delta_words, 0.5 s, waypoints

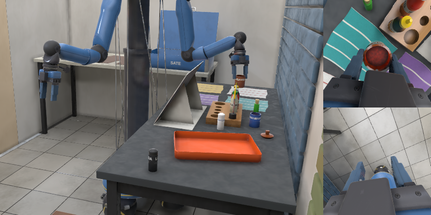R -507 435 1530, -9 99 -15, -86 0 51, 60. L 468 392 1953, 5 97 -26, -98 0 -17, 57. Base. Camera 568, 1 29 96, 100 -4 0

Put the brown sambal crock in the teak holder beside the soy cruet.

R right 0 L left 84 down 8 near 14 cw 16 close 6 B500500500
